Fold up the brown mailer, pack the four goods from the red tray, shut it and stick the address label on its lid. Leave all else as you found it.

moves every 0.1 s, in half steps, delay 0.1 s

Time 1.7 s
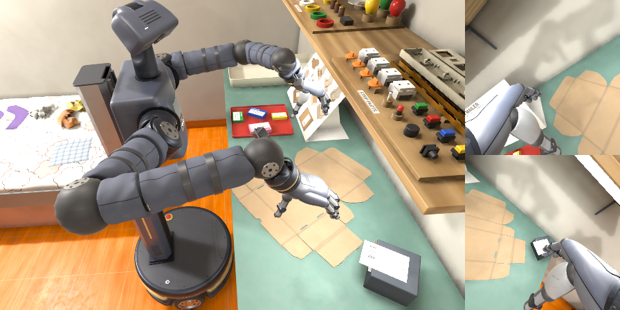C543 R537634345500600500599500516096t515488623i521606624m504606625r487607622l472604602e437593320 L562641451500600500401500484096t515512623i521394624m504394625r487393622l472396602e508614520

hold
Lm500502500
Li498500500m500519499r500511501l500502501
Li496500500m500544485r500542494l502524507
Li495500500m502556462r502564467l506554496
Lm502543456r503552447l507562468
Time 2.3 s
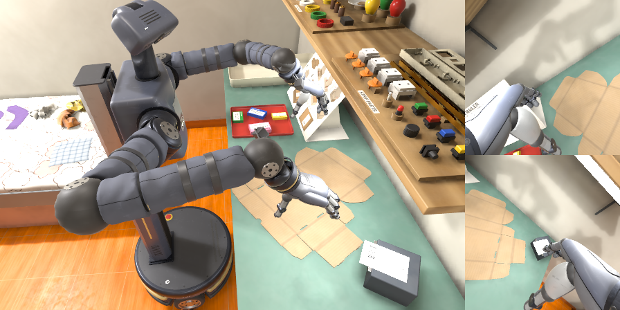C543 R537634345500600500599500516096t515488623i521606624m504606625r487607622l472604602e437593320 L562641451500600500401500484087t515512623i518395624m504426618r487421621l473409608e508614520

Li498500500m502519468r502525453l504539454
Ll502513465
Lm500501494r500500493l501500485
Lm500500495l501500497
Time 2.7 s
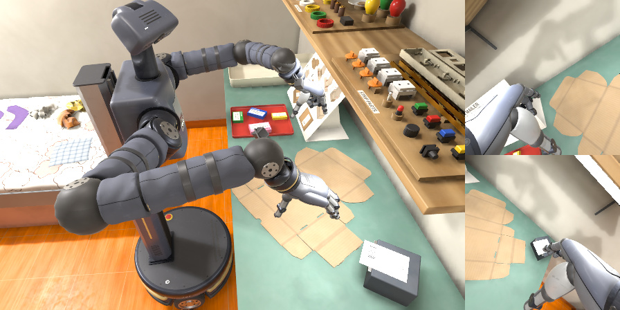C543 R537634345500600500599500516096t515488623i521606624m504606625r487607622l472604602e437593320 L562641451500600500401500484071t515512623i516395624m506456579r490460569l478461566e508614520

Rm500498500 Lr500500498l501500498
Ri498500500m500481499r500489501l500498501 Ll500500498
Ri496500500m500456485r500458494l502476507
Ri495500500m502444462r502436467l506446496 Ll500500498
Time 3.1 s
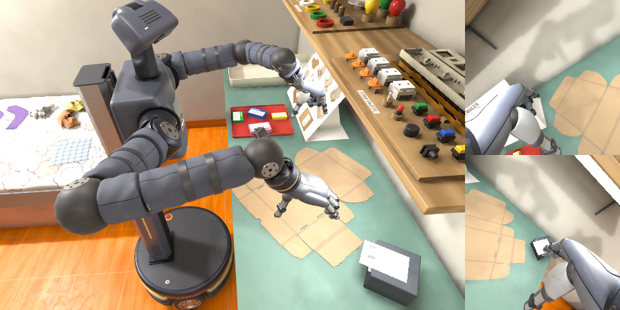C543 R537634345500600500599500516096t515488623i520606624m504595625r487600622l472603603e437593320 L562641451500600500401500484072t515512623i516394624m506456574r490460566l479461562e508614520

Rm502457456r503448447l507438468
Ri498500500m502481468r502476454l504461454
Rm501495486r501496475l502487462 Ll500500499
Rm500499493r500500493l500501484
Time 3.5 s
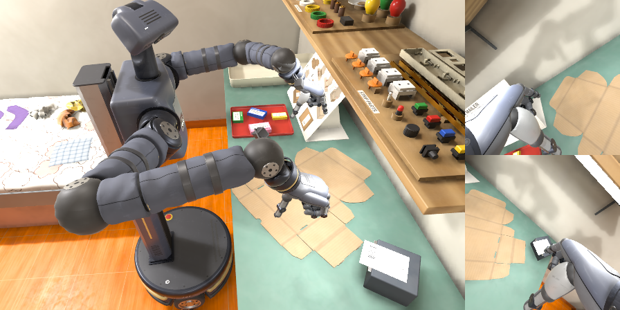C543 R537634345500600500599500516071t515488623i516604624m506544580r490540571l478538570e437593320 L562641451500600500401500484072t515512623i516394624m506456574r490460566l479461560e508614520

Rm500500495l501500495
Rr500500498 B500500502
Rl501500498 B499500508
B497500517
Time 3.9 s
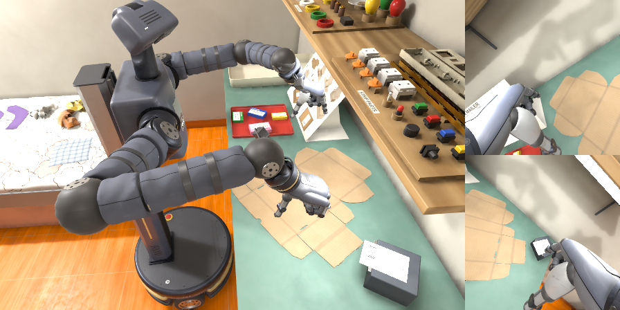C543 R537634346500600500599500516072t515488623i516605624m506544575r490540567l479539561e437593320 L562641452500600500401500484072t515512623i516394624m506456574r490460566l478461560e508614520

Rl500500499 B496500526
R500498504 L498498504 B495500533
B494500540
L500500502 B493500548
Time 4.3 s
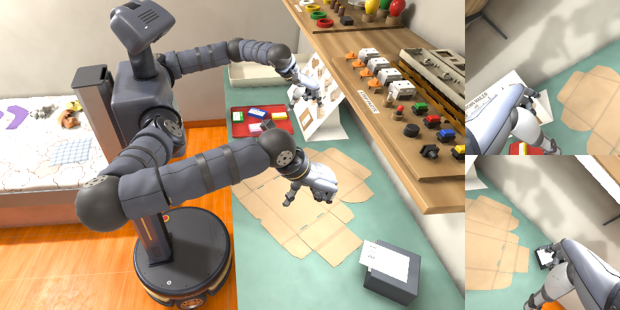C543 R544634356500600500597500524072t515488623i516605624m506544574r490540566l479539560e445593321 L559641464500600500403500476072t515512623i516394624m506456574r490460566l478461560e501614526

L500500502 B493500554
B492499560
R500500504 B491499565
L498500502 B490499570
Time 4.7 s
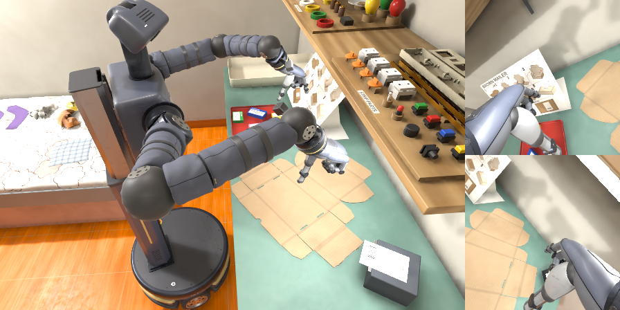C543 R555634378500600500591500541072t515488623i516605624m506544574r490540566l479539560e462593326 L552641487500600500409500459072t515512623i516394624m506456574r490460566l478461560e485614538

B489499573
B488499577
R498498500 B488499579
B488499581
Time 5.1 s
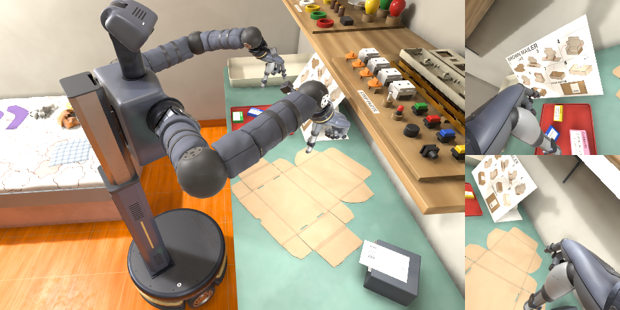C543 R563634410500600500580500560072t515488623i516605624m506544574r490540566l479539560e484593338 L535641515500600500420500440072t515512623i516394624m506456574r490460566l478461560e458614549

B488499582
B489499582
B489499581
B489499579
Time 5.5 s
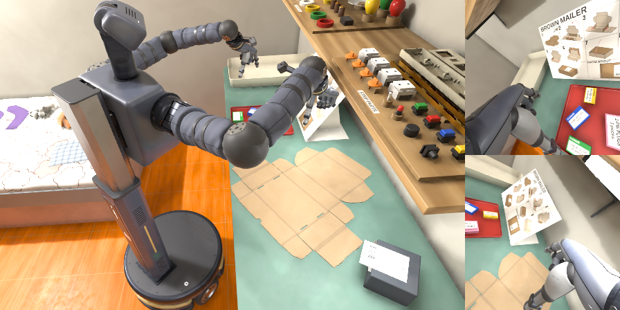C543 R563634446500600500562500578072t515488623i516605624m506544574r490540566l479539560e505593356 L510641540500600500438500422072t515512623i516394624m506456574r490460566l478461560e427614555

B489499576
B489499573
B490499569
B491499564
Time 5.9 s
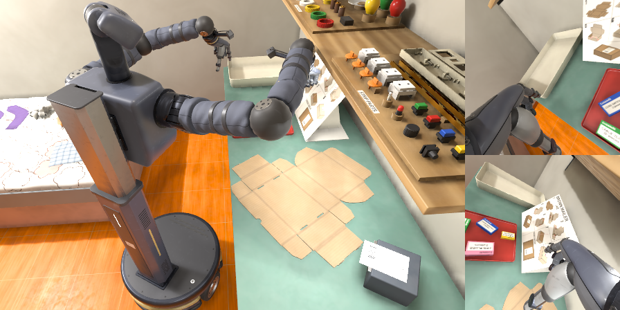C543 R555634478500600500543500590072t515488623i516605624m506544574r490540566l479539560e519593377 L481641557500600500458500409072t515512623i516394624m506456574r490460566l478461560e398614553

B491499558
B492499553
B494499546
R502500498 B495499539
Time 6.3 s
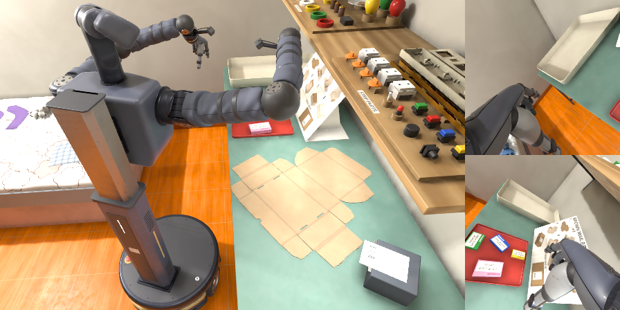C543 R546634498500600500528500596072t515488623i516605624m506544574r490540566l479539560e527593396 L461641565500600500472500404072t515512623i516394624m506456574r490460566l478461560e375614546

L502500500 B495500531
R502500498 B496500524
B498500516
L502500498 B499500508
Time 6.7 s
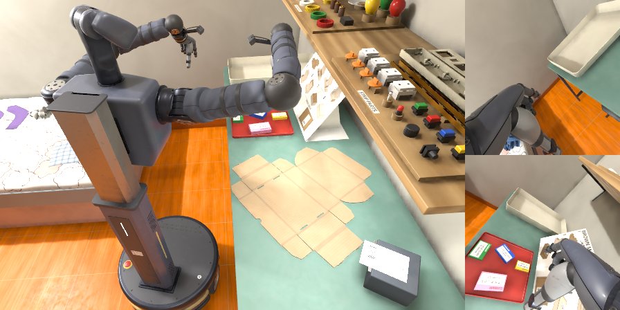C543 R539634510500600500518500598072t515488623i516605624m506544574r490540566l479539560e530593406 L447641568500600500482500402072t515512623i516394624m506456574r490460566l478461560e364614541

R500500500 B494500502
B482500500
R500498494 B467500499
L498492488 B454500498
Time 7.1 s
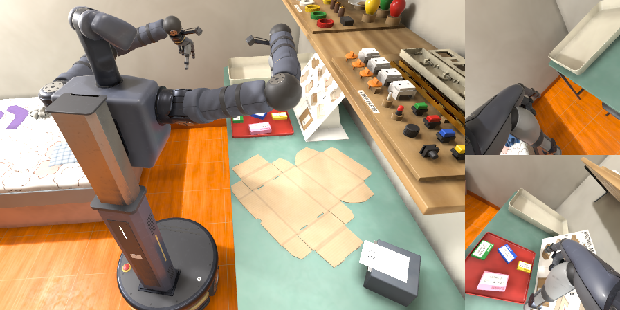C543 R537635508500600499516501599072t515488623i516605624m506544574r490540566l479539560e529593405 L444642565500600499484499401072t515512623i516394624m506456574r490460566l478461560e362614536

B447500498
B447500498
B452500499
B463500499
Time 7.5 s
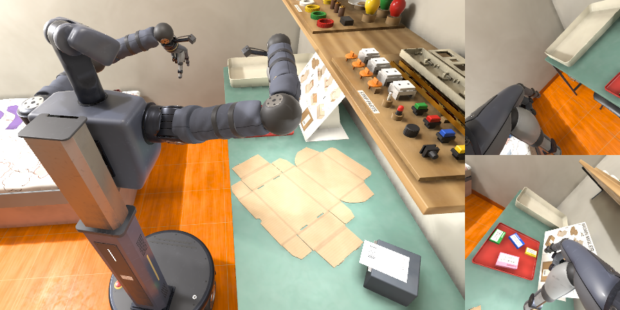C543 R533633483500600500517500599072t515488623i516605624m506544574r490540566l479539560e526593383 L440641540500600500483500401072t515512623i516394624m506456574r490460566l478461560e359614515

B478500500
B493500499
B500500495
B501500489
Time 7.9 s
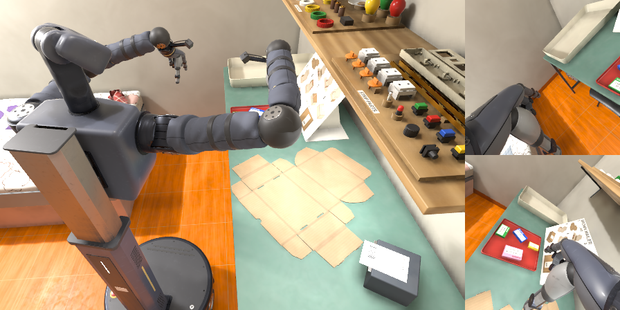C543 R532633474500600500517500598072t515488623i516605624m506544574r490540566l479539560e524593372 L440641532500600500483500401072t515512623i516394624m506456574r490460566l478461560e357614504

B500500481
B500500472
R500498492 L502496492 B500500464
R502500498 B500500457
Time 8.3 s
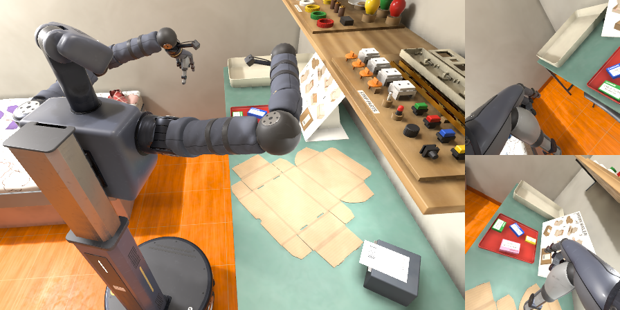C543 R537634465500600500524500597072t515488623i516605624m506544574r490540566l479539560e522593365 L449641530500600500476500403072t515512623i516394624m506456574r490460566l478461560e363614507

B500500451
R500500500 B500500445
L500498498 B500500439
B500500434
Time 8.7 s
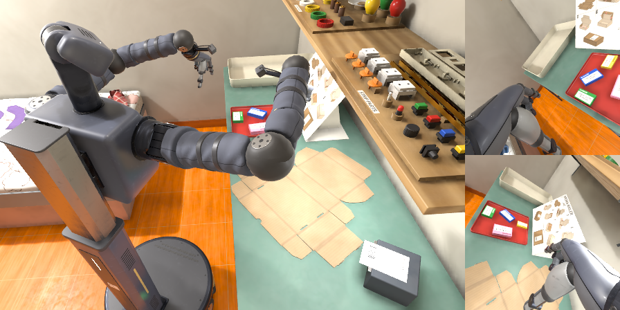C543 R546634443500600500539500592072t515488623i516605624m506544574r490540566l479539560e516593347 L470641520500600500461500408072t515512623i516394624m506456574r490460566l478461560e380614510

R500500496 B500500429
B500500426
L500500500 B500500423
B500500420
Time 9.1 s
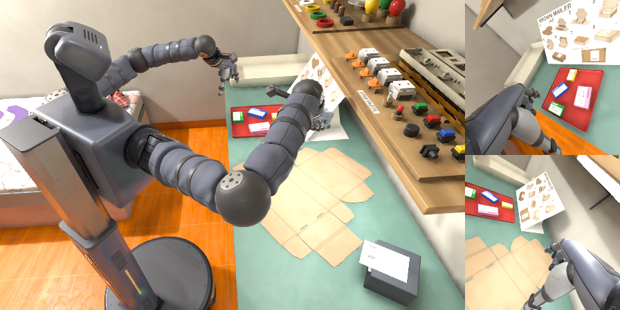C543 R553634408500600500558500581072t515488623i516605624m506544574r490540566l479539560e502593322 L495641501500600500442500418072t515512623i516394624m506456574r490460566l478461560e405614511

L500500498 B500500418
B499500417
B499500417
B500500417
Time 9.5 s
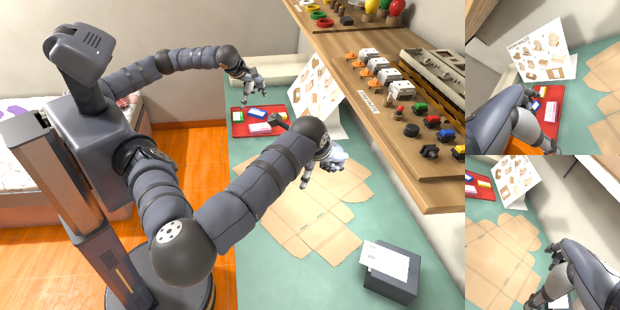C543 R550634369500600500576500564072t515488623i516605624m506544574r490540566l479539560e481593298 L518641472500600500424500435072t515512623i516394624m506456574r490460566l478461560e432614505

B500500419
B500500421
B500500424
B500500427
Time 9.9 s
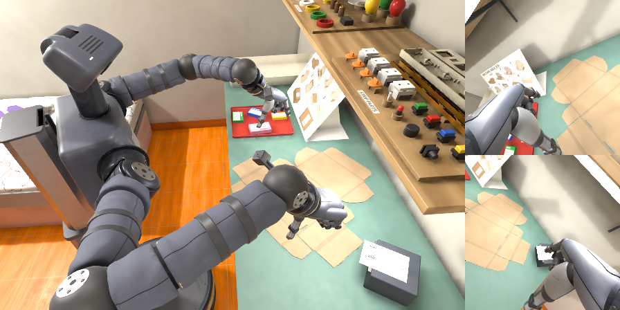C543 R539634332500600500590500544072t515488623i516605624m506544574r490540566l479539560e454593280 L532641440500600500410500456072t515512623i516394624m506456574r490460566l478461560e458614493

B500500431
B500500436
B500500441
B500500447
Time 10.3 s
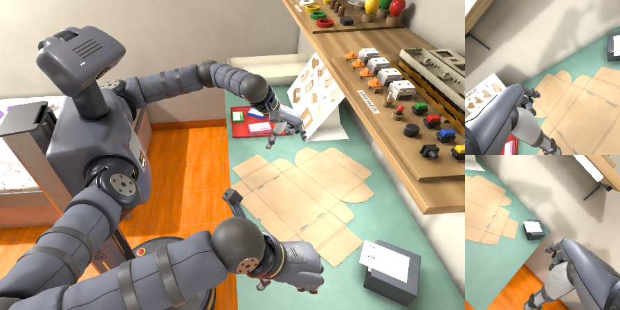C543 R525634307500600500596500527072t515488623i516605624m506544574r490540566l479539560e427593270 L538641415500600500404500473072t515512623i516394624m506456574r490460566l478461560e477614477

L500500504 B500500454
R502498502 B500500461
B500500467
B500500474
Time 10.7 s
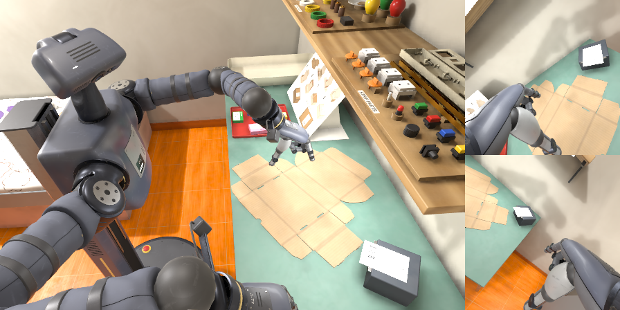C543 R509634288500600500599500511072t515488623i516605624m506544574r490540566l479539560e409593267 L539641392500600500401500489072t515512623i516394624m506456574r490460566l478461560e488614465

R500500502 B500500482
R502500504 L498498504 B500500490
R502500504
hold
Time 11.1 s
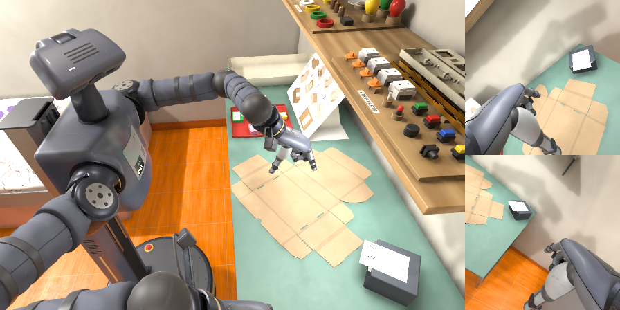C543 R504634282500600500600500506072t515488623i516605624m506544574r490540566l479539560e402593266 L538641386500600500400500494072t515512623i516394624m506456574r490460566l478461560e492614459

hold
L500500500
hold
hold
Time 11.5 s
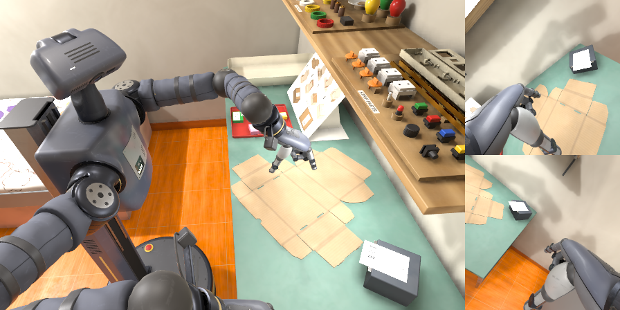C543 R504634283500600500600500506072t515488623i516605624m506544574r490540566l479539560e402593266 L538641386500600500400500493072t515512623i516394624m506456574r490460566l478461560e491614460

hold
R500496502 L500498500
R500488500e500488500 L500488500e500488500
R500472500e500472500 L500470500e500472500
R498458500e500460500 L498456502e500460500
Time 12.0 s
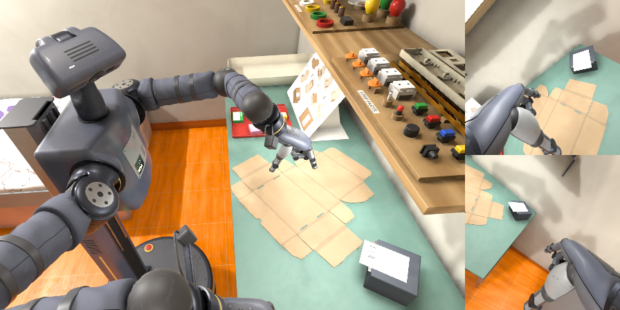C543 R504632283500600500600500506072t515488623i516605624m506544574r490540566l479539560e402592266 L539639386500600500400500493072t515512623i516394624m506456574r490460566l478461560e491613460

R498448500e500456500 L498448502e500452500
R500446500e502456500 L500448500e500452498
R500456502e502458500 L500456500e500456500
R500462502e500460500 L500462500e500460500
